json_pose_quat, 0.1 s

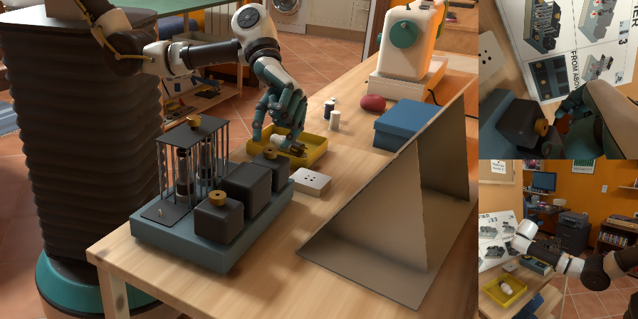R 593 -426 911, -18 -64 -74, 96 -27 0, 23, tips 15 21 125, 15 73 126, 6 44 74, -10 41 67, -22 39 60. Base. Camera 703 -1124 1239, -21 86 -47, 97 24 2
{"arm": {"position": [0.593, -0.426, 0.911], "rotation": [0.216, 0.745, 0.564, -0.285], "gripper": 0.023, "thumb": [0.015, 0.021, 0.125], "index": [0.015, 0.073, 0.126], "middle": [0.006, 0.044, 0.074], "ring": [-0.010, 0.041, 0.067], "little": [-0.022, 0.039, 0.060]}, "base": [0.000, 0.000, 0.000]}

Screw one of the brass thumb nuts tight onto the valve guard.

{"arm": {"position": [0.593, -0.428, 0.892], "rotation": [0.212, 0.743, 0.566, -0.288], "middle": [0.007, 0.044, 0.074], "little": [-0.021, 0.039, 0.059]}}
